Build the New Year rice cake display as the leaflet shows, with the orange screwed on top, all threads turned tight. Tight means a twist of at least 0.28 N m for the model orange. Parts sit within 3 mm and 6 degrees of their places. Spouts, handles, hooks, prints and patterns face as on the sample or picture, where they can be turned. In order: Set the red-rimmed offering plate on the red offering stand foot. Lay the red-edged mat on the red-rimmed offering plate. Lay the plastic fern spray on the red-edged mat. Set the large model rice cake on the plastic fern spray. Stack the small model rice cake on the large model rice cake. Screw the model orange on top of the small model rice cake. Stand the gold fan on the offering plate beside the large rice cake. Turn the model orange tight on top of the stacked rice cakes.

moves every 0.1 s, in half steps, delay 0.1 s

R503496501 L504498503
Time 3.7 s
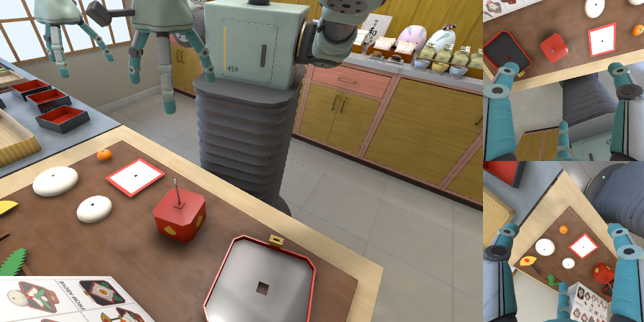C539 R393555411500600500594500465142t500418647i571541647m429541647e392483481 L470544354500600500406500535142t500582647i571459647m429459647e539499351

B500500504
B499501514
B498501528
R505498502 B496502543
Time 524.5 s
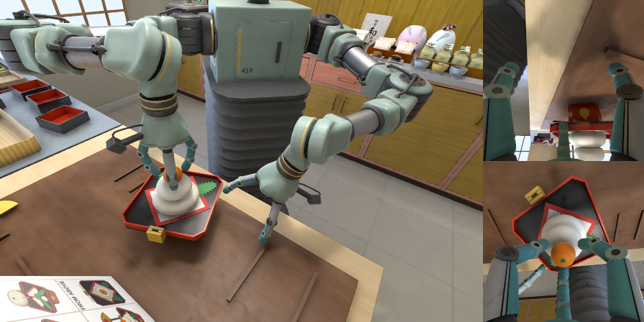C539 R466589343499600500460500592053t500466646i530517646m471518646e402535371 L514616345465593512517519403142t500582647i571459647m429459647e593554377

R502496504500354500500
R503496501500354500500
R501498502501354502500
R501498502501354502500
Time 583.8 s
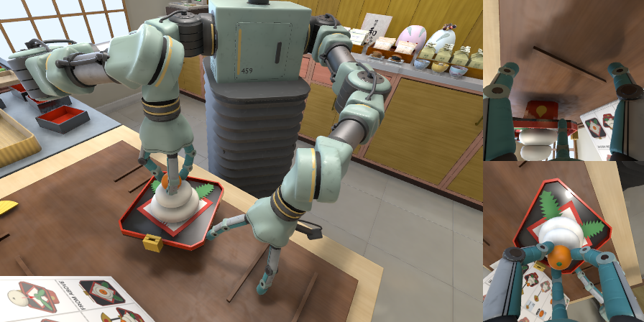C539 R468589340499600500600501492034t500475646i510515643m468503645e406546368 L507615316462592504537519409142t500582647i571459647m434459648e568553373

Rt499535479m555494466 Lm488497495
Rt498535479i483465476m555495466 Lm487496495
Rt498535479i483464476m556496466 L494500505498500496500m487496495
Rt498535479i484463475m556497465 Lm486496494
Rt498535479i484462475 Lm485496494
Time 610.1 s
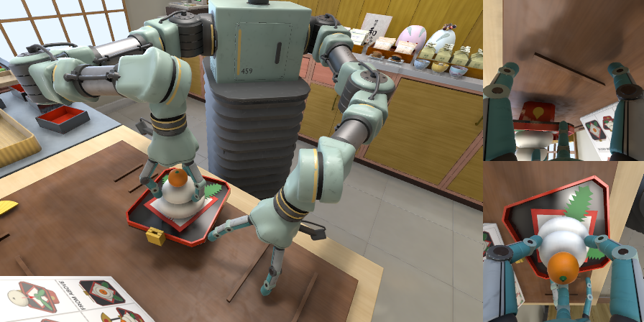C539 R470597341500600500590500543074t500454647i538522646m461522647e406548368 L509616316463593504537518409142t500582647i571459647m429459647e570552373

Rt500514497i483490496m517490496
Rt500530492i466481487m534481487
Rt500540485i455474475m545474475
Rt500538485
hold
hold
Rt500536486
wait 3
R501498502 L504498509
R501500502 L505498515
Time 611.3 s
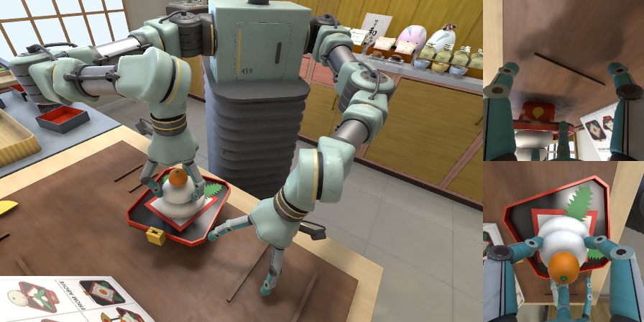C539 R470597341500600500590500543069t500458646i536522646m464522646e406548368 L509616316463593504537518409142t500582647i571459647m429459647e570552373

R501504502 L504498518
R501506502 L499496516
R501508502498498501500 L494496511
R501510502500490500500 L493496508
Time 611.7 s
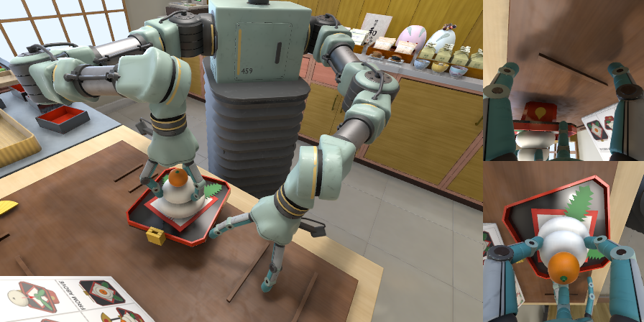C539 R470597341500600500590500543069t500458646i536522646m464522646e406548368 L509616318463593503537518409142t500582647i571459647m429459647e572553373

R501512502500470500500 L492498506
R501512502500444500500 L493498508
R501512502499408503500
R503510501499376503500 Lm496496498
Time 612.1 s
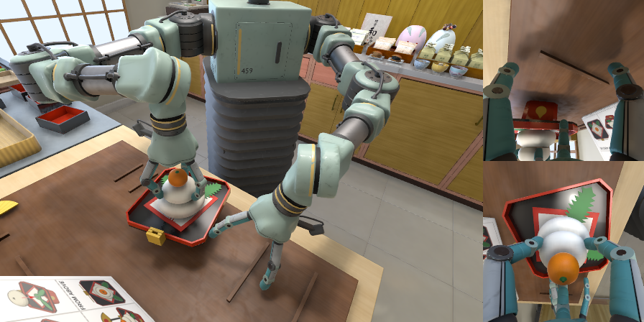C539 R470597341501600500585500553069t500457646i535523646m462519646e406547368 L509615319463593503538518409142t500582647i571459647m432462648e572553373

R504510500501354502500 Lm493495497
R506510504503350501500t500538486i463472478m549481476 L494500505m488493495
R507510506503368501500 Lm483493493
R509510509503394501500 Lm477491491
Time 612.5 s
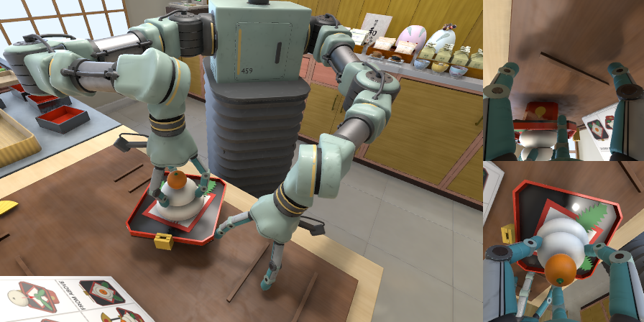C539 R469597340500600499534501594070t500456646i524530644m455508645e405543368 L509615319463593503537518409138t500582647i571459647m444463651e573553373

R507508510503430501500m550493479 Lm474490490
Ri474457480m547500482 Lm472490488
Rt500538486i474454480m542504485 Lm471490487
Ri473452479m538508487 Lm472491487
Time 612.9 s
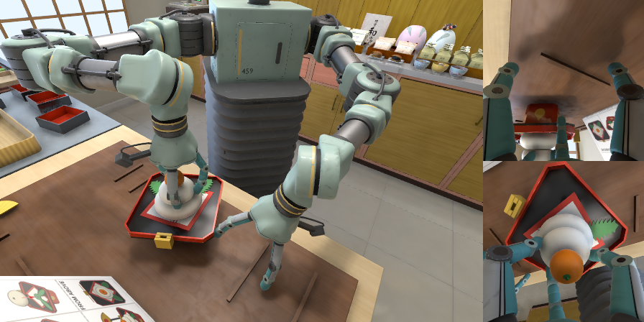C539 R470597340499600499491501600066t500457645i522539643m465495642e405541368 L509616319463593504537518409141t500582647i571459647m440460650e573553373

Lm472491486
Ri474450478m539510487 Lm471491485
Lm470492484
R503504507501492497500i475448478m539511488 L495490504m470491484
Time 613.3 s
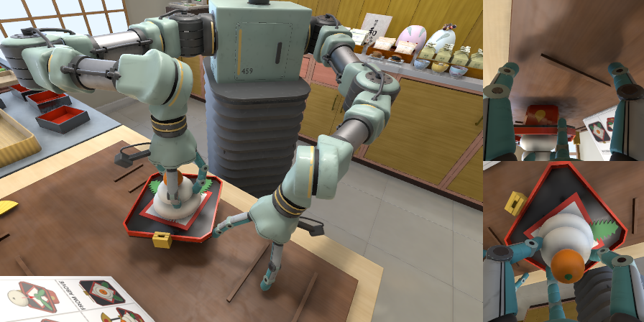C539 R470597340499600499491501600066t500458645i523540643m465495642e405541368 L509616319464593504537518409142t500582647i571459647m435460649e572553373

R504496505501498497500i475447478m539513488 L507490506m470491483
R503494503501504497500t500537486m538514489 L518490511500500504500
R505494502502510499500i475445477m537515489 L527488521500504504500m474491483
R507496501502512499500 L528488531502508504500
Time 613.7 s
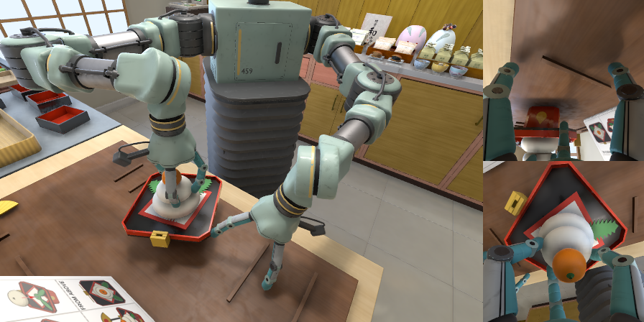C539 R469597340500600499493501600065t500459645i525541644m467497642e405541368 L510617319464593504537518409142t500582647i571459647m426459645e574553373

R508496503502512499500i473443475m534512489 L518490540501512502500m484492488
R507494501500512500500 L511494543501514502500m491496494
R507494501500512500500m531507489 L506496546501516502500m501497500
R504494500497514499500 L512498545500516500500m515503510
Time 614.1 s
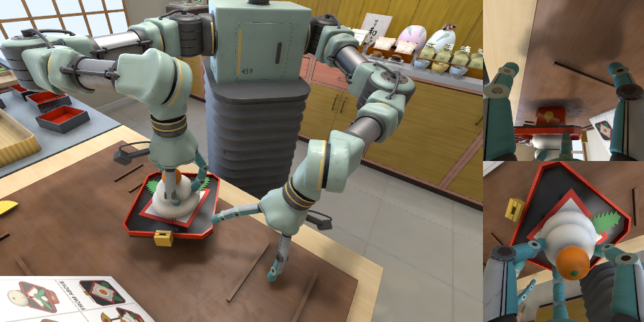C539 R470597340500600501501499600064t500463645i534540645m471505644e406541368 L514616324463593506532518407142t500582647i571459647m406453633e581552374

R506496499497516499500t501532486i463447474m527505490 L512498545500516500500m520506512
R507496501497516499500t501532486m526504491 L516498543500516500500m517506510
R507494501497514499500t501532486i459450475m524504492 L515496542500516500500m511504506
R505494502497512499500t501532486i457452475m522503492 L516498539500514500500
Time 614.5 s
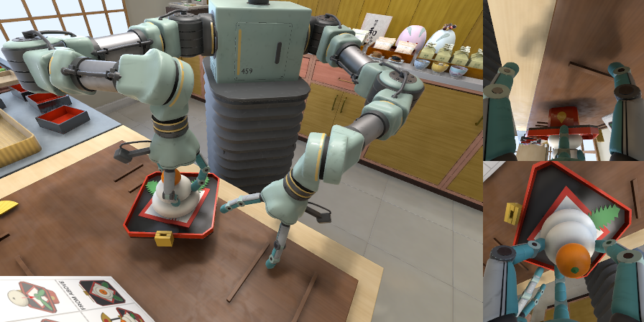C539 R471597340500600501510499599063t500462645i540537645m474507643e407542367 L515616331464593509523518404142t500582647i571459647m424457644e587552375

R504494500 L510498540500512500500
R503496501496506500500t501532486m521501492 L507498534500510500500
Rt501532486i455454475m521500492 L505498529
Rt501532487 L505496520500504500500
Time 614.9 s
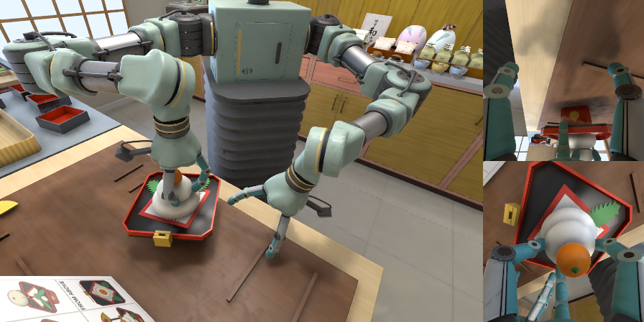C539 R471597340500600501516499599063t500462645i541536645m475508644e407542367 L517616337465593511516518403142t500582647i571459647m429459647e591552376

R503496503497500499500
Rt501532487i455455475m520499492
Rt501532487m520498492
Rt501531487i454456475
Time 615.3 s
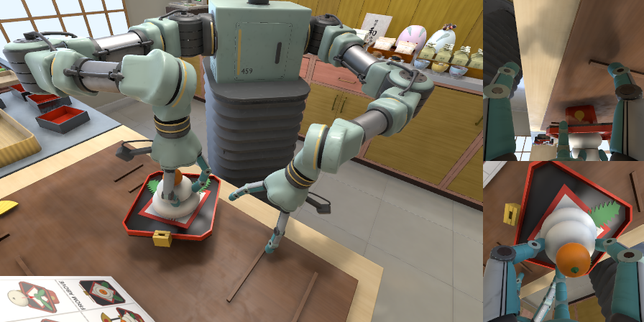C539 R472597340499600501516499599063t500462645i541536645m475508644e407542366 L518616339465593512515518403142t500582647i571459647m429459647e592552377

Rt501531487
Rt501531487i454457475m520497492
Rt501531487
Rt501531487 L501498502
Rt501531487i454458475m520496492 L503498501
Rt501531487i453458475
Rt501531487i453459475
Rt501531487m520496491
Rt501531487
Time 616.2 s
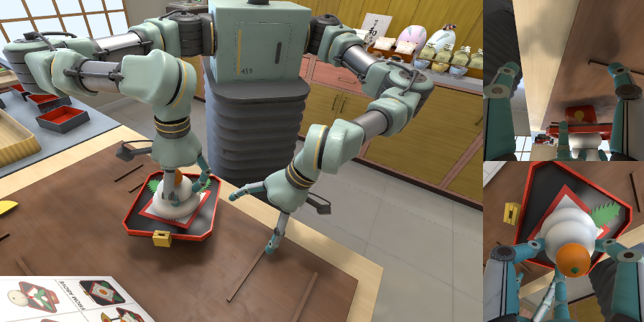C539 R472597340499600501516499599063t500462645i540537645m475507644e407542366 L518616339465593512515518403142t500582647i571459647m429459647e592552377

Rt501531487m521495491
Rt501524492i459470485m515495494
Rt501508498i486488499m506499498
Rt500499500i501500500m500501500
Rt500498500i503499501m499502500
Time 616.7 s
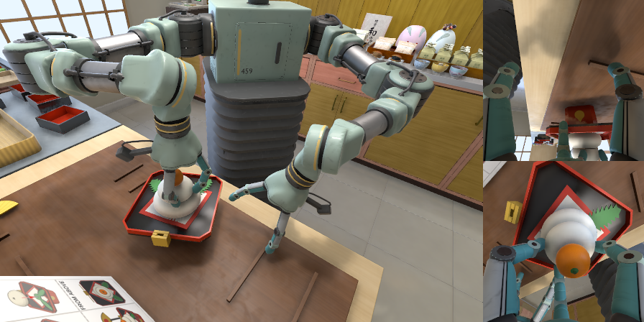C539 R472597340500600501516499599065t500461646i539538645m473506644e407542366 L518616339465593512515518403142t500582647i571459647m429459647e592552377

Rt500497500i504500501m498503500
Rt500497500i504501501m497503500
R499498503t500486501i513500501m483514502
Rt500479501i520501501m475520503
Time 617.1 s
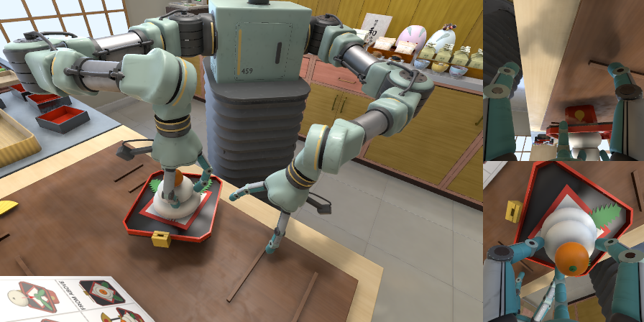C539 R472597340500600500516500599073t500457646i545539646m470509644e407542367 L518616339465593512515518403142t500582647i571459647m429459647e592552377

Rt500477501i521502500m473521502
Rt500485500i512500500m482515500
Ri503498500
Ri498496500
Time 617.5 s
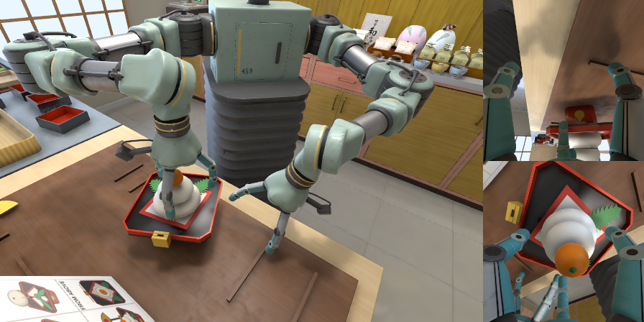C539 R472597340500600500516500599124t500433647i566540647m443532647e407542367 L518616339465593512515518403142t500582647i571459647m429459647e592552377

Ri496496500
Ri495496500m499501500
hold
hold
hold
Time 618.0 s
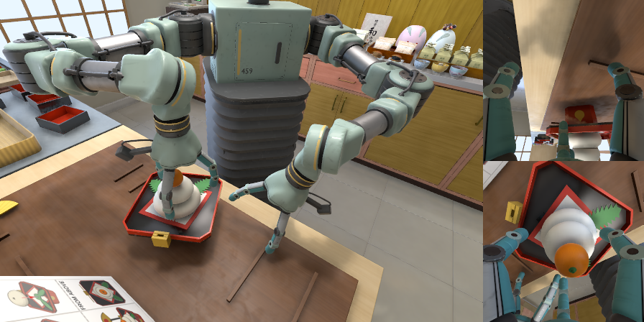C539 R472597340500600500516500599121t500432647i560534647m441534647e407542367 L518616339465593512515518403142t500582647i571459647m429459647e592552377

R499496503
R497496503
R495496504
R494496505
R494496505
R493498503
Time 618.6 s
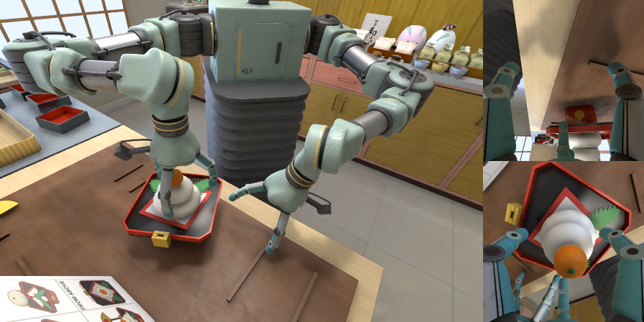C539 R471597340500600500517500599121t500432647i560534647m441534647e406542367 L518616339465593512515518403142t500582647i571459647m429459647e592552377

R495498503
R495498503
R494498505
R494496505
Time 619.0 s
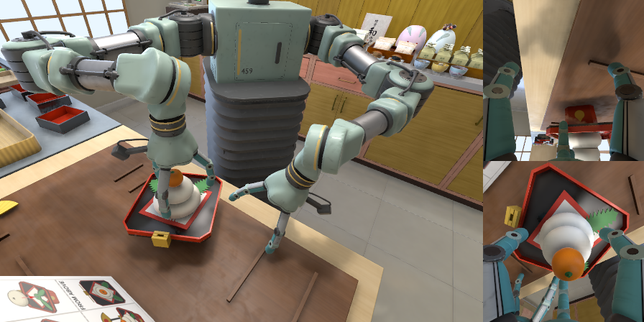C539 R470597340500600500516500599121t500432647i560534647m441534647e405542368 L518616339465593512515518403142t500582647i571459647m429459647e592552377

R494496505
R495496503
R495496503
R495498503
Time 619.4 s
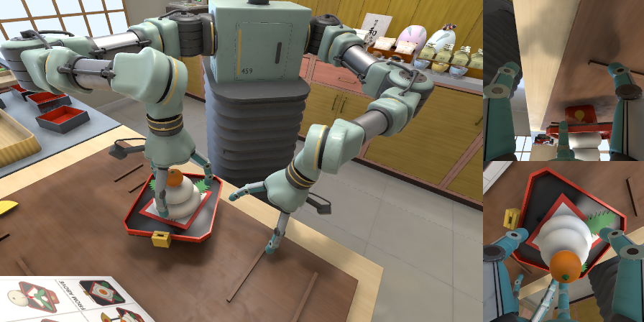C539 R468597340500600500516500599121t500432647i560534647m441534647e404542369 L518616339465593512515518403142t500582647i571459647m429459647e592552377

hold
hold
hold
hold
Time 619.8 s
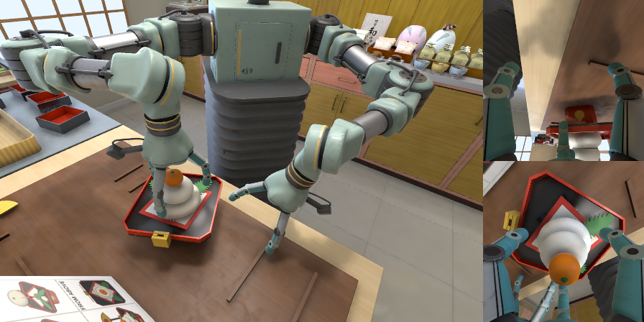C539 R467597340500600500516500599121t500432647i560534647m441534647e403542369 L518616339465593512515518403142t500582647i571459647m429459647e592552377

R502496504
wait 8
R502502504
R503508503500502500500
R503516503500504500500
R503520503500508500500
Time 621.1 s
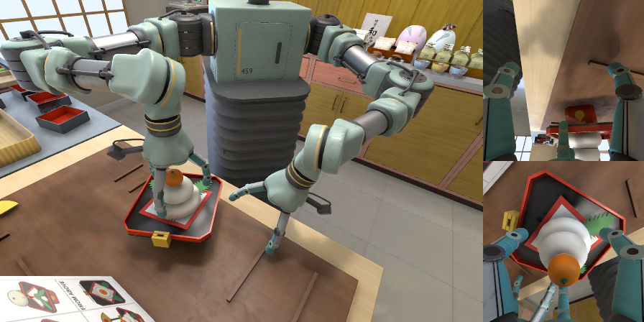C539 R467598341500600500517500599121t500432647i560534647m441534647e403542369 L518616339465593512515518403142t500582647i571459647m429459647e592552377

R502524504500508500500
R502524504500508500500
R502522504500506500500
R501518502
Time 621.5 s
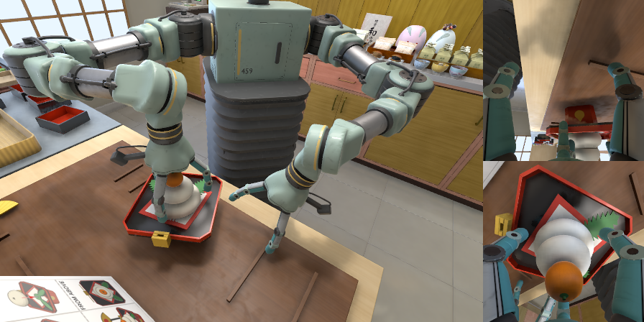C539 R468602341500600500521500598121t500432647i560534647m441534647e404545369 L518616339465593512515518403142t500582647i571459647m429459647e592552377

R501510502500504500500
hold
hold
hold
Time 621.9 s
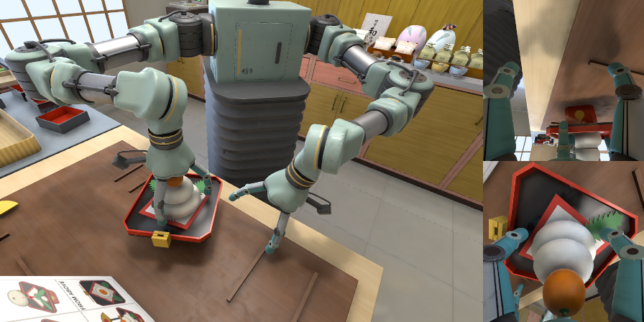C539 R468604341500600500523500597121t500432647i560534647m441534647e404546370 L518616339465593512515518403142t500582647i571459647m429459647e592552377

Rt500503500i497498500m503498500
Rt500504500i496498500m504498500
Rm504498500
Rt500503500i496498500m504498500
Ri496498500m504498500
Rt500502500i496498500m504498500
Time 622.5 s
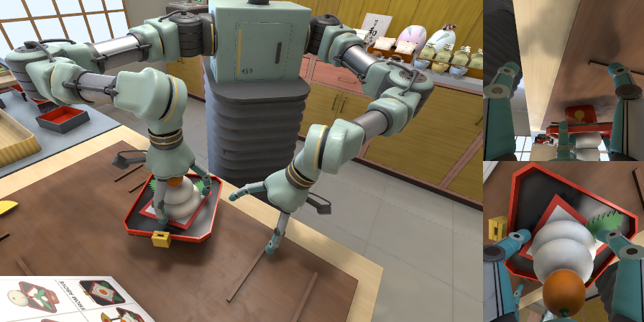C539 R468604341500600500523500597111t500436647i555532647m445532647e404546370 L518616339465593512515518403142t500582647i571459647m429459647e592552377

Rt500503500i496498500m504497500
Rt500503500i496498500m504497500
Rt500503500i496498500m504497500
Rt500503500i496498500m501500500
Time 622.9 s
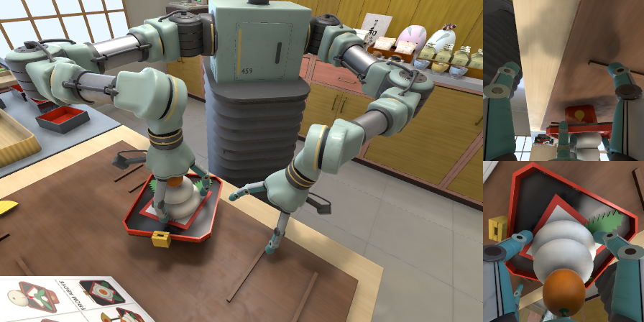C539 R468604341500600500523500597103t500439647i551530647m449529647e404546370 L518616339465593512515518403142t500582647i571459647m429459647e592552377

Rt500504500i501500500
Rt500504500i501500500m500501500
Rt500499500i499500500m501500500
Rt500513500i479488499m520489499
Rt500529496i462478491m538478491
Rt500541491i450471482m550471482
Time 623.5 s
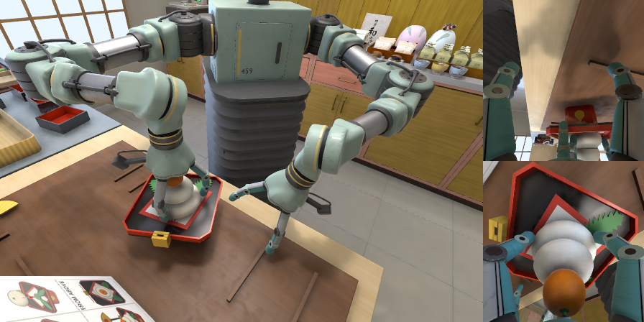C539 R468604341500600500523500597099t500443647i550529647m450529647e404546370 L518616339465593512515518403142t500582647i571459647m429459647e592552377

hold
Rt500539491m549473482
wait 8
L500498504
R503498503 L497498508
R505498502498506501500 L496498506
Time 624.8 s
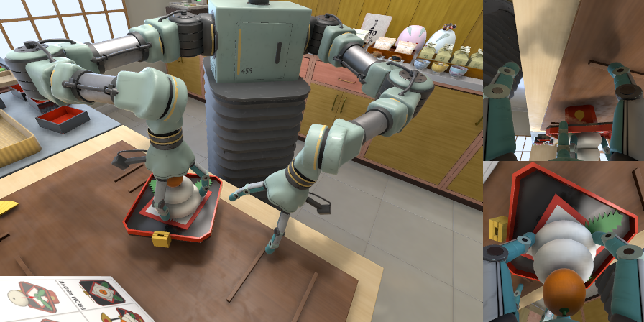C539 R468604341500600500523500597095t500445646i549528647m452528647e404546370 L518616339465593512515518403142t500582647i571459647m429459647e592552377

R507496501498514501500 L496496502
R511496499500526500500 L501496493
R512496497500532500500i450474482 L505496487
R512496497500534500500 L505498487
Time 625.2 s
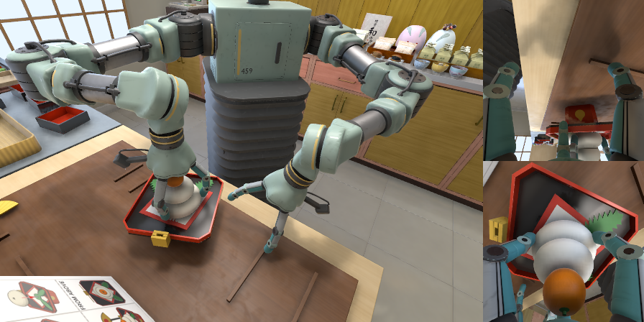C539 R468604341500600500529500596095t500445646i549527647m452528647e404547369 L517616339465593512515518403142t500582647i571459647m429459647e592552377

R510496498498528501500
R506498499498518501500 L500498500
R504498500498510501500 L497496508
R503500501500508500500 L495496509
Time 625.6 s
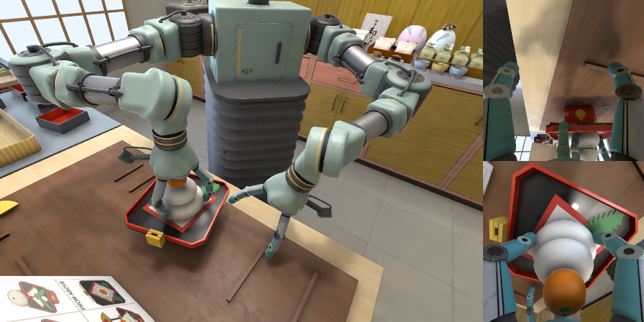C539 R470604340500600500544500590095t500445646i549528647m452528647e405548368 L517616337465593512515518403142t500582647i571459647m429459647e591552376

R501502502500510500500 L495496509
R501504502500514500500 L495498504
R502506504500520500500 L495498504
R502506504500524500500
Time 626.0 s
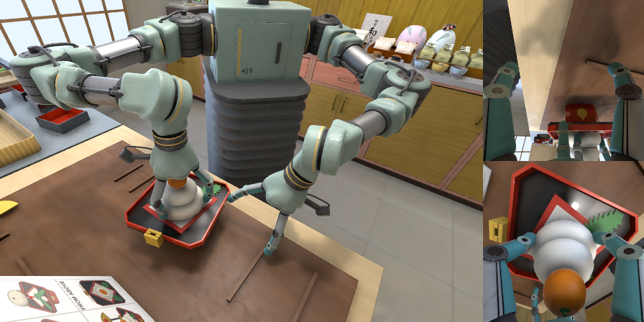C539 R470604340500600500548500588095t500445646i550527646m453529647e406548368 L517615338465593512515518403142t500582647i571459647m429460647e591552376

R502506504500526500500i448476482m546470482 L496500506500502500500m499499499
R502506504500528500500 L496500506m499497499
R501506502500528500500i445479482m543468483 Lm499496498
R501506502500528500500 Lm498494498
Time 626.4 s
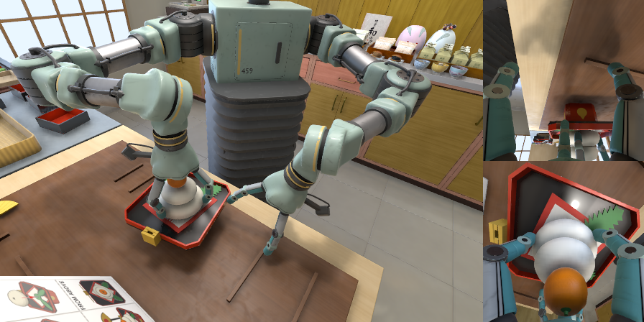C539 R470604340500600500558500582095t500445646i553525646m456531646e406549368 L516615337464593512515518403142t500582647i571459647m430463648e590552376

R501506502500526500500i444480482m541466483 Lm498493498
R501506502500522500500 Lm497492498
Lm497491497
R502506499 Lm497490497
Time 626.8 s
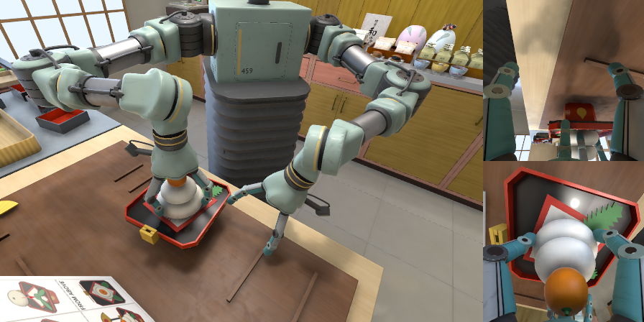C539 R470604340500600500567500574095t500446646i553526646m456530646e406549368 L516615337464593512515518403142t500582647i571459647m430464648e591552376

Ri444480482m541466483 Lm496489497
Lm496488497
Lm496488496
Lm496488496
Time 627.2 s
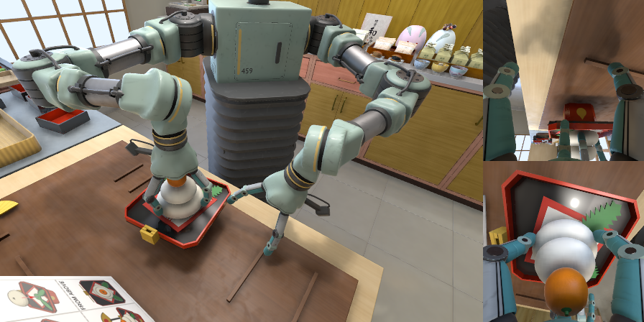C539 R470604340500600500569500573095t500446646i552527646m455530646e405550368 L516615337464593512515518403142t500582647i571459647m430462648e590552376

Ri444480481m542466482 Lm495488495
hold
hold
Ri443480481m542465483 Lm494490495
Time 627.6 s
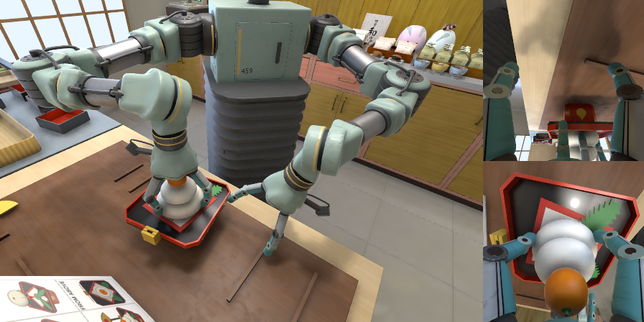C539 R470604340500600500569500573095t500446646i551528646m454529646e406550368 L516615337464593512515518403142t500582647i571459647m431459647e590552376

Lm493491495
hold
Lm492492495
hold
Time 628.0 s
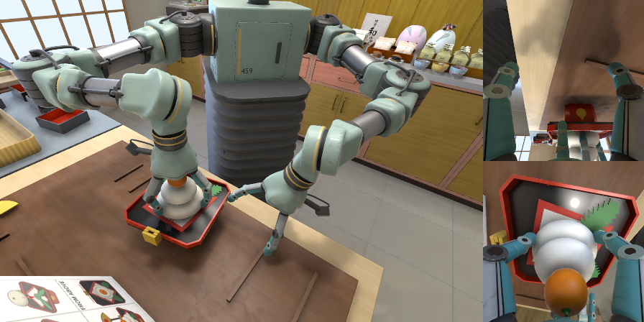C539 R470604340500600500569500573095t500446646i550528646m453528646e406550368 L516615337465593512515518403142t500582647i571459647m431458647e590552376

Lm491493495
Rm544467482
Lm490493495
R503506501500506500500 Lm490494495
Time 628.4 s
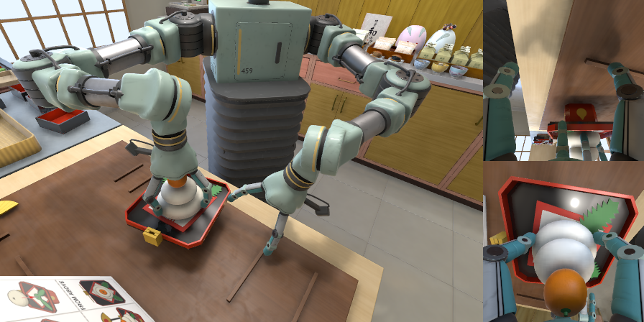C539 R470604340500600500569500572095t500445646i549529646m452528646e405550368 L516615338465593512515518403142t500582647i571459647m431457647e590552376

R503506501500508500500
R503506501500510500500
Lm490495494
R503506503500508500500 Lm489495494
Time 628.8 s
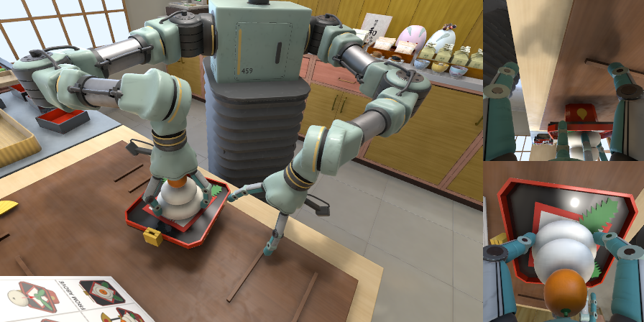C539 R470604340500600500570500571095t500445646i549529646m452528646e405550368 L517615338465593512514518403142t500582647i571459647m430458647e590552376

hold
R503506503500506500500i446478481m546468481
R503506503500506500500
hold
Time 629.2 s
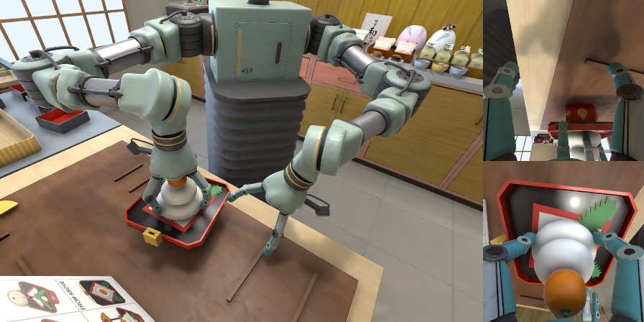C539 R469604340500600500572500569095t500445646i549529646m451527646e405550368 L517615338465593512514518403142t500582647i571459647m430458647e590552376

R503506503500506500500 Lm489494494
R503506501500506500500 Lm488494494
hold
R503506501500506500500 Lm488494494
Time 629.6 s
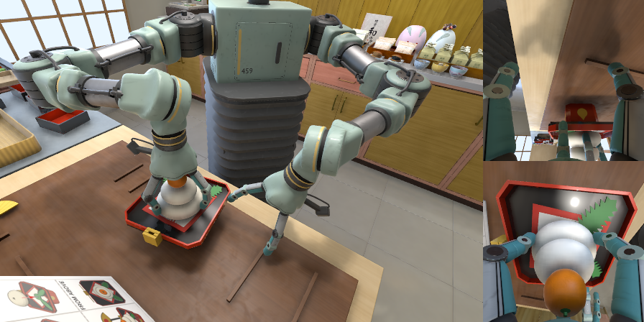C539 R469604340500600500573500568095t500445646i549529646m452527646e405550368 L517615338465593512514518403142t500582647i571459647m430459647e590552376

R503506503500508500500m546469481
hold
hold
R505506502500506500500
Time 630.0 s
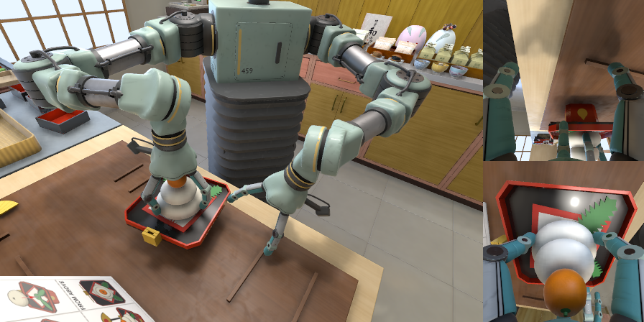C539 R469604340500600500574500567095t500445646i549529646m452528646e405550368 L517615338465593512514518403142t500582647i571459647m429460647e590552376

R505506502500508500500
hold
hold
R505506502500506500500 Lm488492493
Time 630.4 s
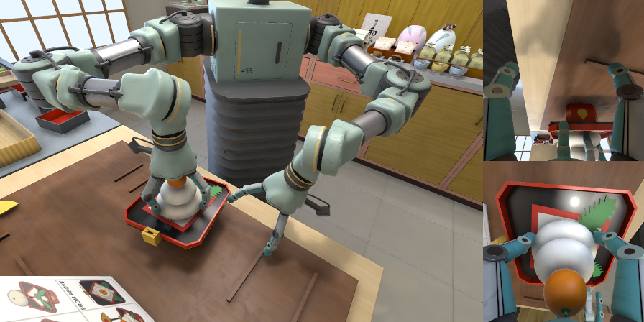C539 R469604340500600500575500566095t500445646i549528646m452528646e405550368 L517615338465593512514518403142t500582647i571459647m429460647e591552376

R505506502500508500500
hold
R504506500500508500500 Lm488491493
hold
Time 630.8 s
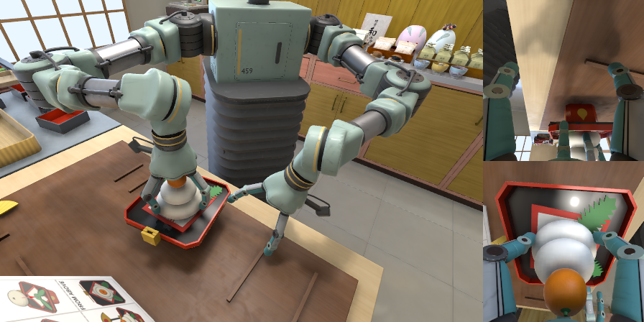C539 R469604340500600500576500564095t500445646i550528646m453528646e405550368 L517615337465593512514518403142t500582647i571459647m429460647e591552376

R504506500500508500500
hold
R504506500500508500500i445480481m545469482 Lm488490492
R505506502500508500500
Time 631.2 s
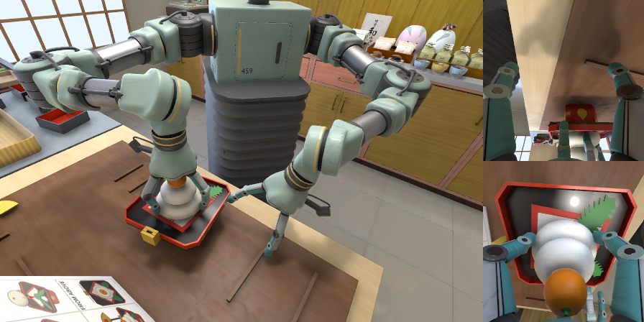C539 R469604340500600500577500563095t500445646i550528646m453528646e406550368 L517615337465593512515518403142t500582647i571459647m429460647e591552376

hold
R505506502500508500500 Lm488489492
R504506500500508500500
R504506500500510500500
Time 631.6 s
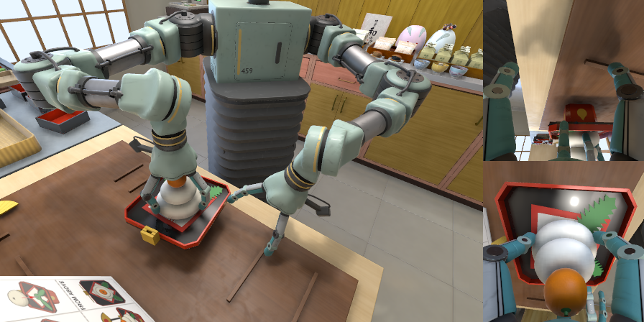C539 R469604340500600500578500562095t500445646i550528646m453529646e406550368 L517615337465593512515518403142t500582647i571459647m429461647e591552376

Lm488488492
hold
R504506500500508500500t501537491i444482481m544467482
hold
